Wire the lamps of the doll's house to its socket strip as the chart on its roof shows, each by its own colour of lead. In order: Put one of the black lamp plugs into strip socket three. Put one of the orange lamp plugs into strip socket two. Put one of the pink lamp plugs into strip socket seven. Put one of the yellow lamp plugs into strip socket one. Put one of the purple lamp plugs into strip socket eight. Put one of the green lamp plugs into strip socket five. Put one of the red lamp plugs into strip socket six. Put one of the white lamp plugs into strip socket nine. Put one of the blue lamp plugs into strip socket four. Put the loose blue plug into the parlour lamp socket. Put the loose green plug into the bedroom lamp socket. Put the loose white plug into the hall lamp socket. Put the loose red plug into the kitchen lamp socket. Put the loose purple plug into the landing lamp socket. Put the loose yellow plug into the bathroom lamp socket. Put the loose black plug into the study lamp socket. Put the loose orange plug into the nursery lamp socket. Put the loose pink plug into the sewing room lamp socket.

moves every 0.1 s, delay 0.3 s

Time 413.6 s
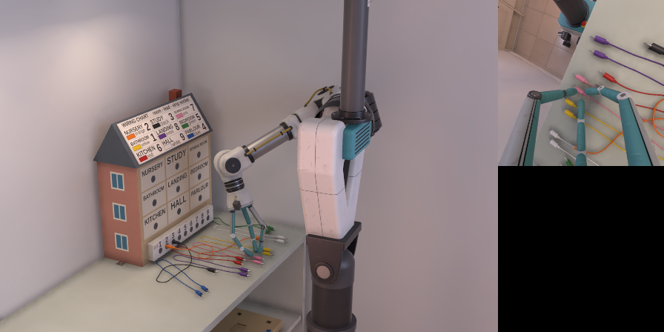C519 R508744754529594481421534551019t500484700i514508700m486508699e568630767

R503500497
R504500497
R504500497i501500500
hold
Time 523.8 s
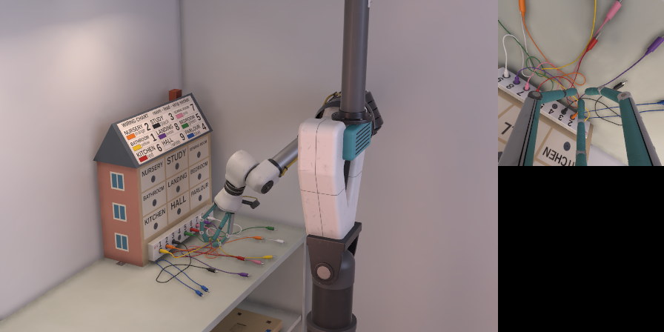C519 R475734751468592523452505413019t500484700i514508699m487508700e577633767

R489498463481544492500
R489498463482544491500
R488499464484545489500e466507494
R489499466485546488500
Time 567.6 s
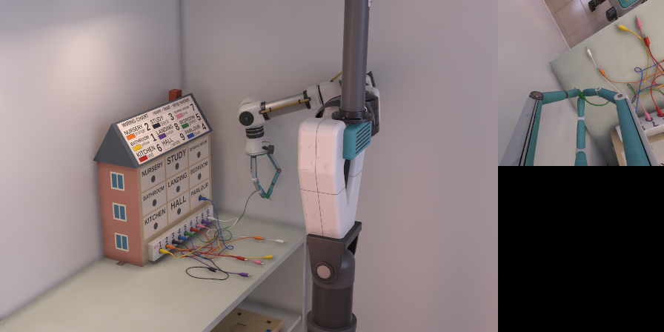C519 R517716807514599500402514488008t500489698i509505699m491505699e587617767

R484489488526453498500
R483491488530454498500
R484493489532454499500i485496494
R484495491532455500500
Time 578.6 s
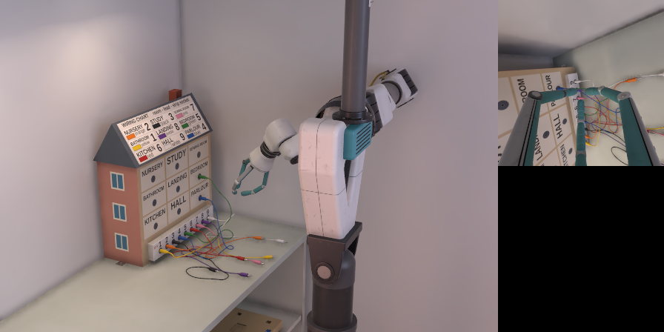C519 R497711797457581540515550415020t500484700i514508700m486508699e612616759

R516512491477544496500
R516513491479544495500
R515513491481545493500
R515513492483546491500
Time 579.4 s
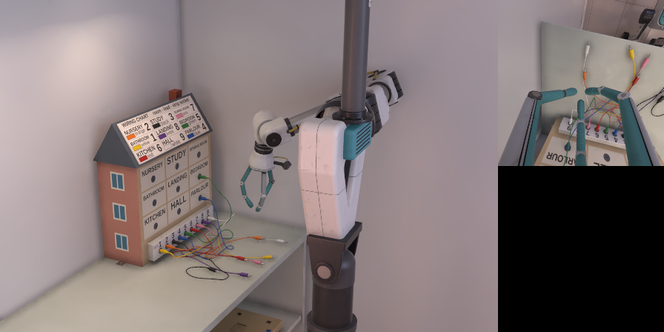C519 R511721790492599513423502437020t500484700i514508700m486508699e602618763

R512515495495547483500
R512517495496546482500
R512518496499539483500
R512519496500531486500e471508503
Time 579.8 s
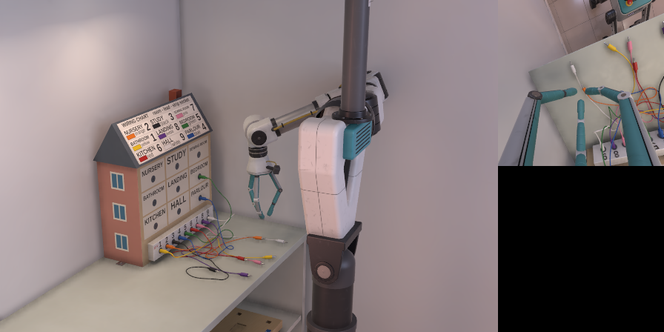C519 R517727787511599499401511489020t500484700i514508700m486508699e591619766

R511519497501519491500
R510516498501510495500
R508512499
R505507500
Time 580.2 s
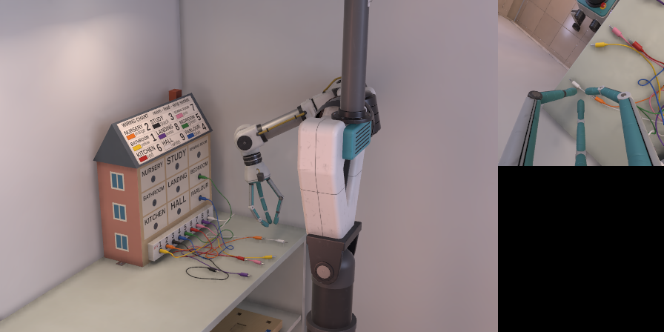C519 R522734785528595486412531537020t500484700i514508700m486508699e580622768

hold
hold
hold
hold
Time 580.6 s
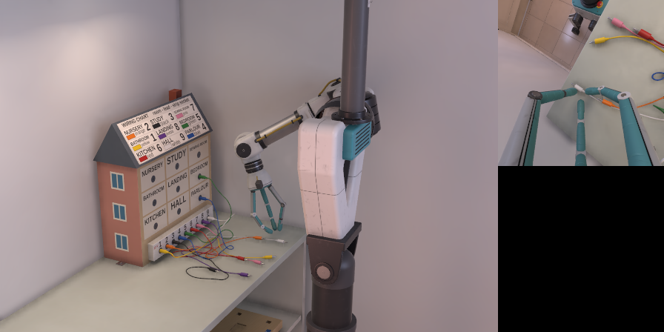C519 R525739785531594484417535544020t500484700i514508700m486508699e577623768

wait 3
R505507496500499501500
R509516495
R511520495
R508517496
R505511497
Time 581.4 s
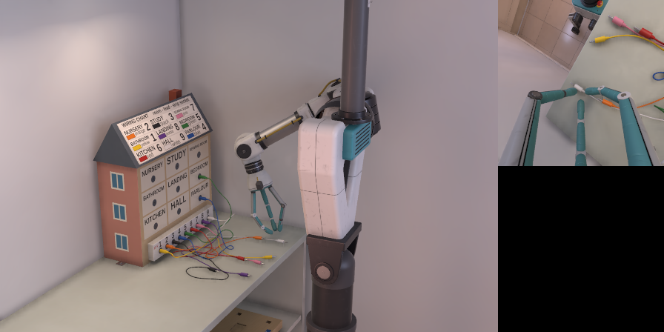C519 R525740785530594484417534544020t500484700i514508700m486508699e578624768

R502506497
R502502498
R503501497
R504500497
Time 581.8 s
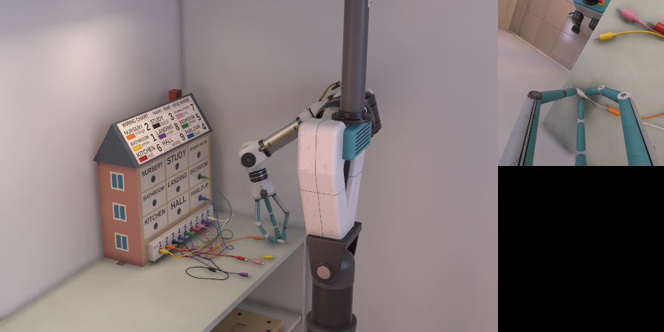C519 R528746784530594484417534543020t500484700i514508700m486508699e578626768

R504500497
hold
hold
hold
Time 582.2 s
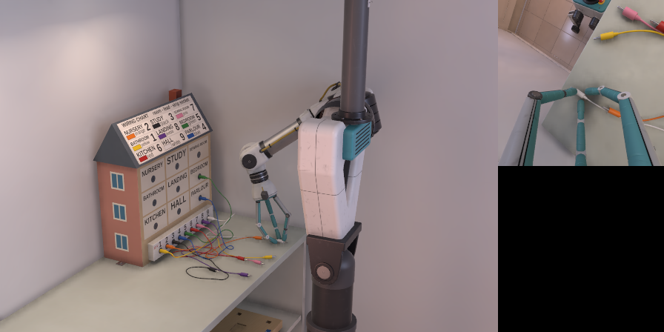C519 R529747784530594484416534543019t500484700i514508699m486508699e578626768

R502500497500496500500i500499500
R502500496500493500500t500501500i496497500m504498500
hold
R502500497i496498500m504498500
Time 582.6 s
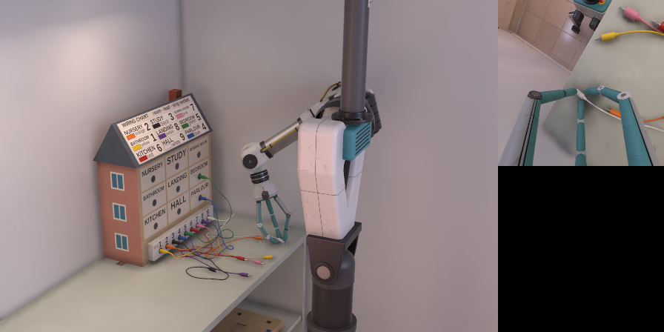C519 R529747783530594484416534543019t500484700i514508699m486508699e579626768

R502500498500499500500i496498500m500501500
R502499498i496498500
R503498498t500503499i497498499m504498499
R503496498t500507497i492496496m510494496
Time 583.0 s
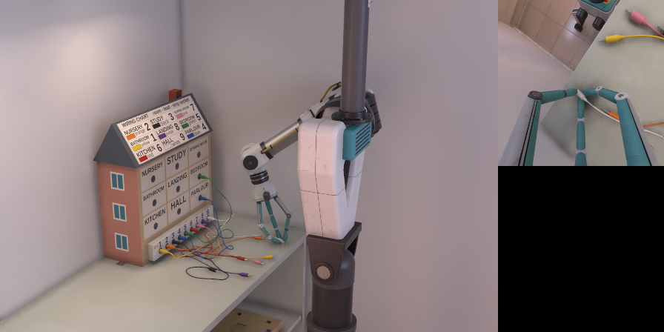C519 R529747783531594486414534538014t500485700i510506699m488506700e579626768

R502493498t500507498m511494496
R501490498t500507498i490495496m511494496
R502486497i488495496m512494496
R502484497t500506498i486494494m514493495
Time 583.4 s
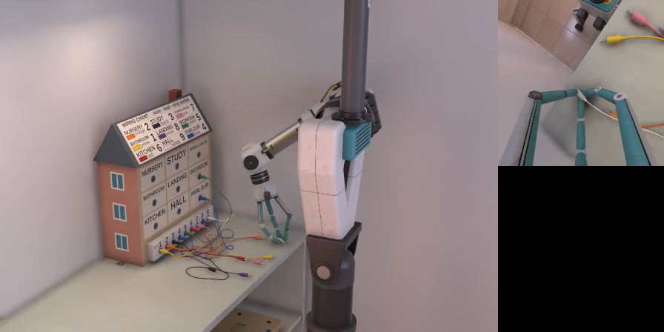C519 R530747783531594486414534538011t500487699i509505700m489506699e579626767

R502487497t500507498i485494494m515493495
hold
R501496499t500506498i485495494m515494494
R500498499
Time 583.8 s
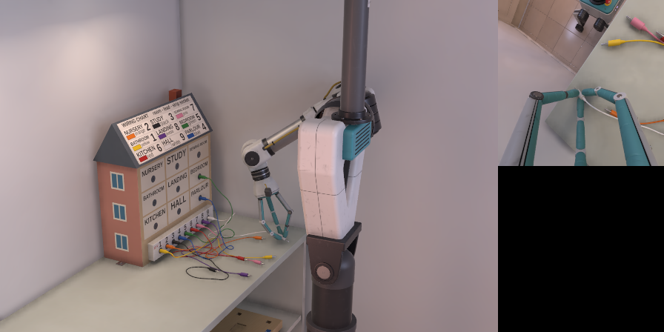C519 R530743782531594486414534538008t500489698i508504699m490505699e582624767

Ri484495494
Ri484496494m515495494
hold
R500494498t500505499i485497495m514496495
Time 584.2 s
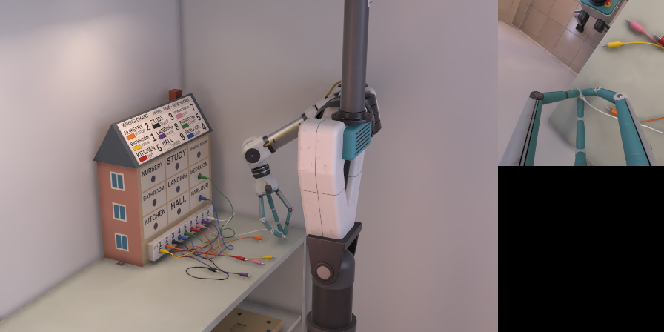C519 R530742782531594486414534538007t500490698i508503699m490505699e583624767

R500485498
R498473497500498501500t500504499
R495461496499495503500
R490454495499487506500t500503499
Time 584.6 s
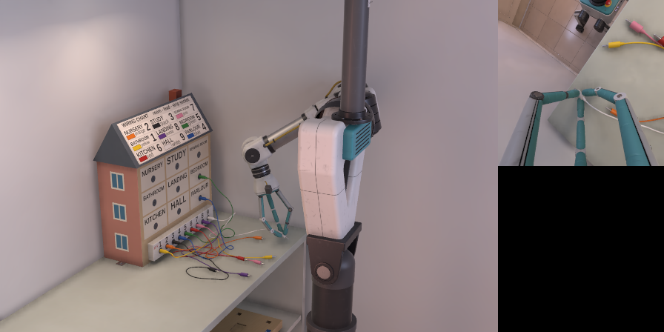C519 R530741782531594486414534538007t500490698i508504699m490505699e583624767

R485453493498477511500i485497494m514496495
R482459491499468514500
R479466490500462516500t500503499
R477473490502459514500
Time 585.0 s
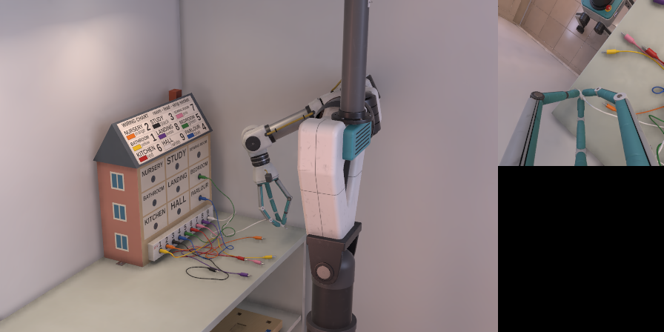C519 R528730782528595487410531532008t500490698i508504699m490506699e588620767

R475478489505457512500t500502499
R473483489509456509500
R472487488513456506500
R471490488518456504500t500502500
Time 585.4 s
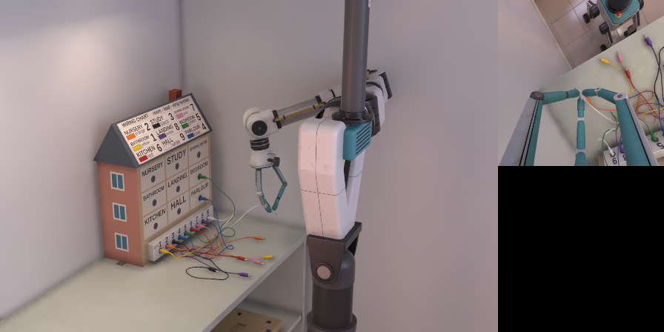C519 R520718780514599497401514490008t500490698i508505699m490506699e596617765

R470493487522456503500e495502502
R471497487526457503500e496504501
R471500488528457504500m514497495e498507500
R472503490529458506500e503508499
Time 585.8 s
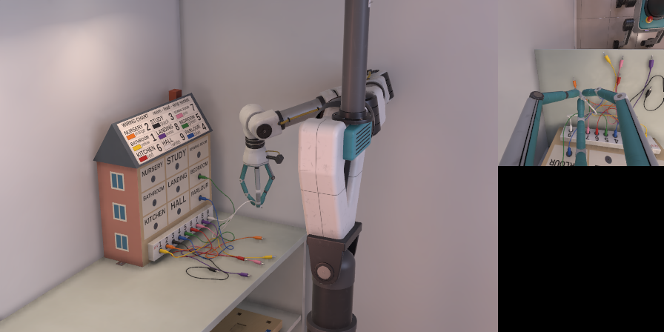C519 R509713778502599516420511442008t500490698i508504699m490506699e596618765

R472504491529458508500
R473505493528459509500
R474507494526459508500
R475509496523460506500m515497495
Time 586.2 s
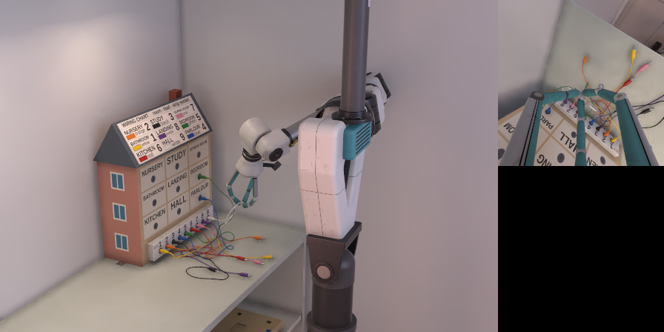C519 R498712776483588544458534416008t500490698i508504699m490506699e594620765

R475510499520460503500
R476510501518461499500
R477510504519463496500t500501500
R476511505522466493500
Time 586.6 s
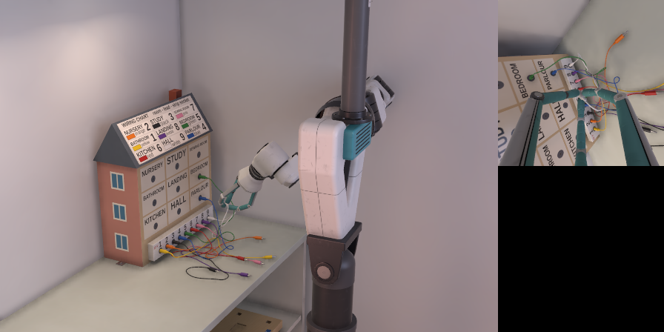C519 R487713775455572553492556418008t500490698i508505699m490506699e597623764

R473512505527470493500
R469513506526476494500
R466514508520484497500e468511506
R467511510511491499500
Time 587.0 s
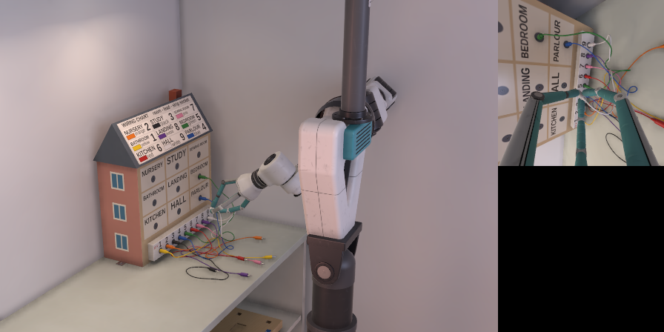C519 R475717775432561541533575443008t500489699i508505699m490506699e597624764

R473507509
R481503507
R489500504
hold
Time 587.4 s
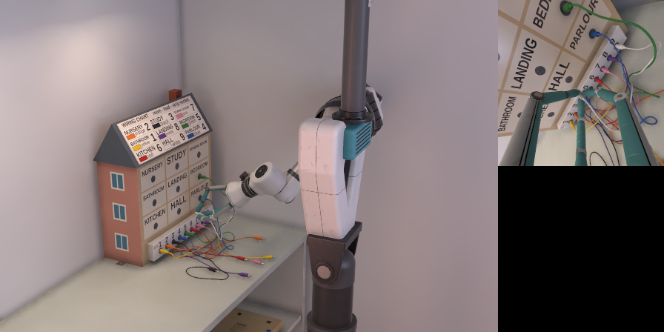C519 R464722779426554539547584473008t500489699i508505699m490506699e587628766

R498498499501500500500
hold
hold
hold
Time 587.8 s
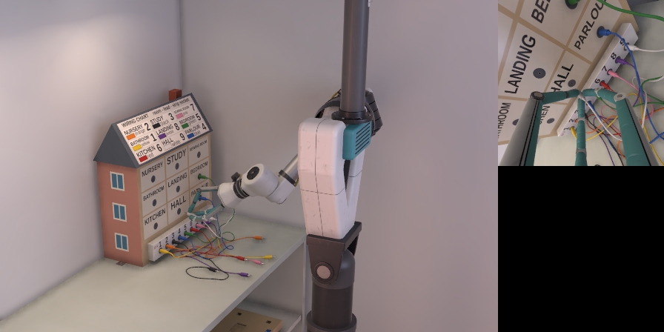C519 R458723781425554539547584474008t500489699i508504699m490506699e582629767

hold
Ri485498495
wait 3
R498496502498500496500t500507498i478494491m522493491
R495495504497499493500t500509496i475493489m524491489
R493495504497499494500t500508497m525491489
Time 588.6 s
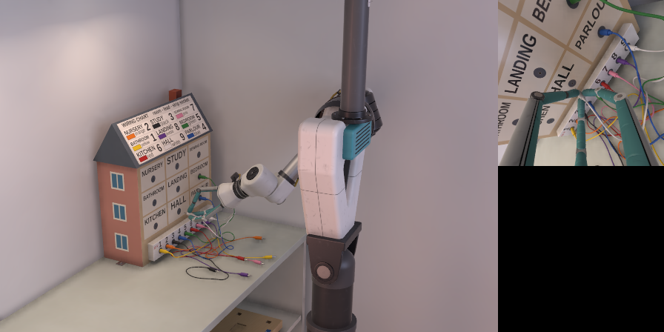C519 R458723781426554539548584475008t500489699i508505699m490506699e582629767

R493497502
R493498502i476494490m523492491
R493498503t500506498
R492497503
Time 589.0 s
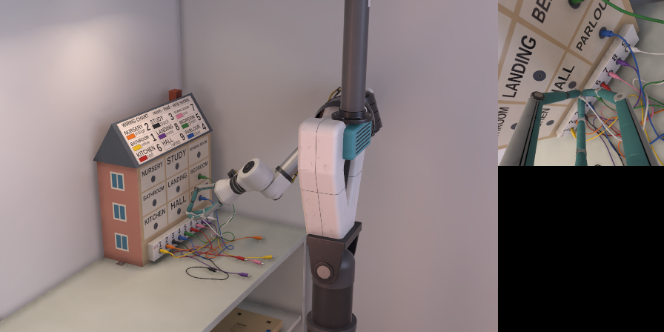C519 R457723782428559537552581473007t500491698i508505699m491506699e581627767

R492497503m524492490
R492497503i475494489
R493498503
R493497502m523492490
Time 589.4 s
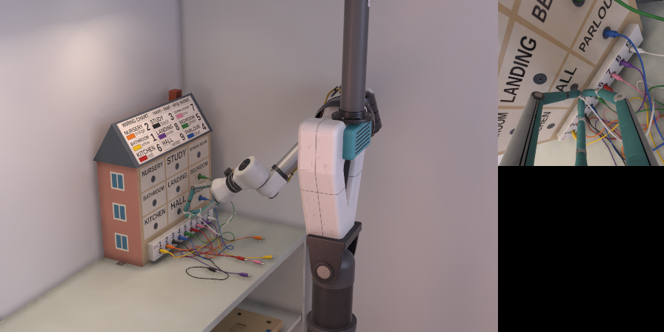C519 R454723784429560537553580472007t500491698i508505699m491506699e579628767

Rt500505499
R498499500
R500499499t500504499i476493490
hold
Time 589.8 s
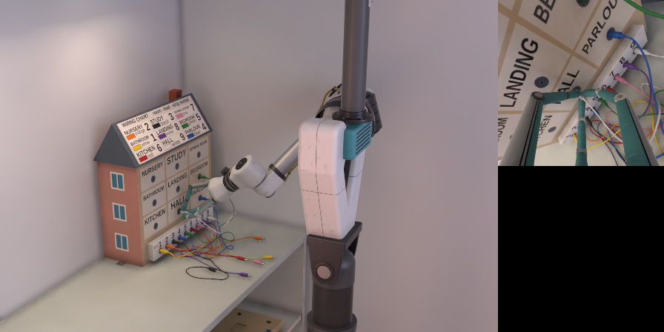C519 R452723785429560537553580472007t500492697i508506699m491507699e577628767

R500499499
Ri475494490
Rt500504499i475494489
hold
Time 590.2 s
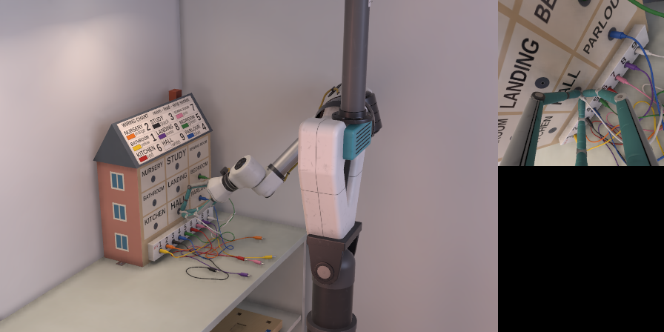C519 R452723785429560537553580472007t500492698i508506699m491507699e577628767

Rt500503499i481495493m518494493
R502499498501501501500t500501500i493498498m506498498
R503500497501501502500t500499500i501500500m499500500
R506501495502501504500t500499500i501501500m499501500
R509502493503501505500t500498500i501501500m499501500
R508501494502501504500t500498500i501502500m499502500
Rm499501500
